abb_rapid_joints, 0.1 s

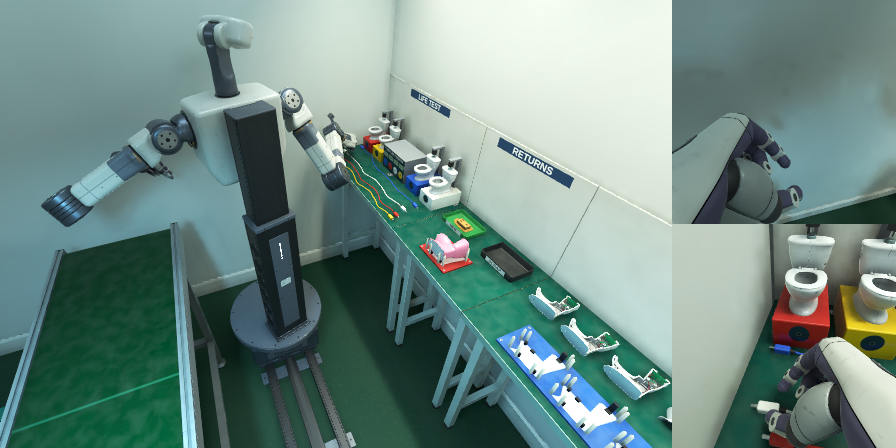R joints -30 16 48 116 -1 -67 95, 260 -655 42, 53 -21 -82, -37 -93 0, 12, tips 15 28 124, 15 65 125, 6 44 74, -10 40 66, -22 39 59. L joints -9 69 -12 131 67 -39 40, 400 202 125, -10 -57 -82, -98 17 0, 12, tips 15 -28 124, 15 -65 125, 6 -44 74, -10 -40 66, -22 -39 59. Torso joints 723. Base. Camera -1088 403 894, 63 -46 -63, -60 -80 -2
T_ROB_R: MoveAbsJ [-29.6,16.4,47.7,115.8,-0.9,-66.9,95.2], vmax, fine, tool0;
T_ROB_R: g_MoveTo 11.5;
T_ROB_R: Set_thumb [14.8,28.0,124.4];
T_ROB_R: Set_index [15.0,65.1,125.4];
T_ROB_R: Set_middle [6.2,43.9,74.3];
T_ROB_R: Set_ring [-9.6,40.3,65.7];
T_ROB_R: Set_little [-21.6,38.9,59.3];
T_ROB_L: MoveAbsJ [-9.5,69.3,-11.8,130.7,67.3,-39.1,40.5], vmax, fine, tool0;
T_ROB_L: g_MoveTo 11.5;
T_ROB_L: Set_thumb [14.8,-28.0,124.4];
T_ROB_L: Set_index [15.2,-65.2,125.4];
T_ROB_L: Set_middle [6.2,-43.8,74.5];
T_ROB_L: Set_ring [-9.7,-40.3,66.1];
T_ROB_L: Set_little [-21.6,-38.9,59.4];
Set_torso [723.3];
Set_base [0.0,0.0,0.0];

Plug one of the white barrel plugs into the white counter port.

T_ROB_R: MoveAbsJ [-29.2,16.6,47.2,114.6,-1.0,-65.9,95.0], vmax, fine, tool0;
T_ROB_R: g_MoveTo 11.7;
T_ROB_R: Set_index [14.9,65.7,125.5];
T_ROB_R: Set_middle [6.1,43.8,74.6];
T_ROB_R: Set_ring [-9.7,40.4,66.2];
T_ROB_R: Set_little [-21.0,39.0,59.7];
T_ROB_L: g_MoveTo 11.7;
T_ROB_L: Set_index [14.4,-66.2,125.1];
T_ROB_L: Set_middle [6.1,-43.7,74.6];
T_ROB_L: Set_ring [-9.7,-40.5,66.6];
T_ROB_L: Set_little [-21.0,-39.0,59.7];
Set_base [-0.2,0.0,0.0];
